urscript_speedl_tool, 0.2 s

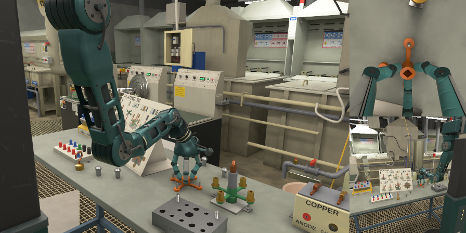R 47 462 949, 0 100 0, -89 0 -45, 30, tips 0 -23 153, 20 12 153, -20 12 153. Base. Camera 491, 0 24 97, 100 -1 0

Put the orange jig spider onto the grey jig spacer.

speedl(in_tool([-0.002, -0.001, 0.003, 0.00, 0.00, 0.00]), a=5)
rq_move(234)
set_thumb([0.000, 0.053, -0.027])
set_index([-0.092, -0.055, -0.043])
set_middle([0.075, -0.046, -0.043])
set_base([0.000, 0.000, 0.00])
